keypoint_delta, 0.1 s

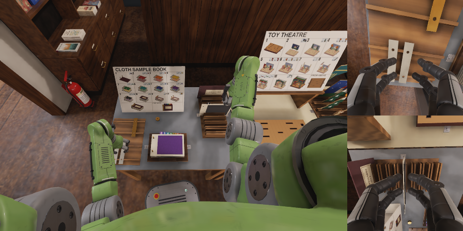R 311 677 486, 0 100 0, 1 0 -100, 12, tips 19 -14 146, 18 14 146, -18 14 146, -18 -14 146. L -298 796 244, 1 100 0, 99 -1 12, 44, tips 18 34 147, 18 -26 147, -18 -26 147, -18 24 147. Base. Head -10 60. Camera 1651, 0 87 50, 100 0 0

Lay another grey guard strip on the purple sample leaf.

R500500500500500505500500496t500500500i500500500m500500500r500500500 L469511491489502494507500506t500492500i500501500m500501500r500499500 B500500500
